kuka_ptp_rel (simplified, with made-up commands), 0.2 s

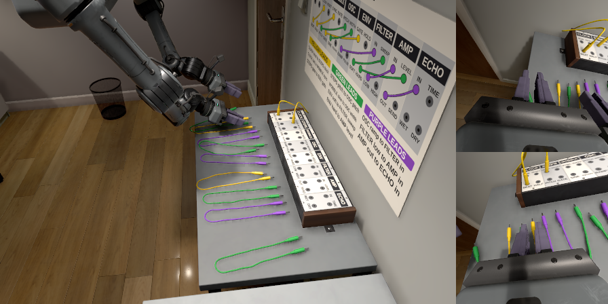R joints 32 0 -117 61 57 -60 -115, 436 55 42, 86 2 -51, 2 -100 0, 16. L joints 15 42 -81 98 47 -42 -131, 442 205 77, 81 3 -58, 3 -100 0, 16. Torso joints 670. Base. Camera 340 -974 729, 3 78 -63, 100 -8 -5

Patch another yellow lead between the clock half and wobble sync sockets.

R: PTP_REL {A1 -0.78, A2 -0.89, A3 1.19, A4 -2.73, A5 -1.75, A6 1.01, A7 1.58}
